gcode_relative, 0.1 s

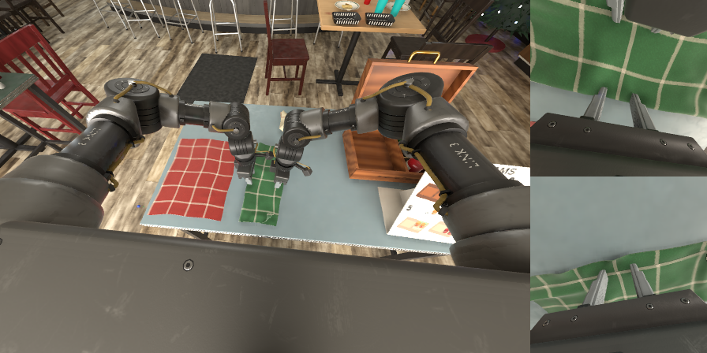R 467 -12 16, 0 12 -99, -100 6 1, 41. L 472 101 17, 0 -7 -100, -100 6 0, 42. Base. Head 6 60. Camera 116 6 654, 49 5 -87, 10 -100 0

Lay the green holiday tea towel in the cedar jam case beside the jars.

T1 G91 G1 X0.1 Y0.0 Z-1.1
T2 G91 G1 X0.1 Y0.0 Z-1.1
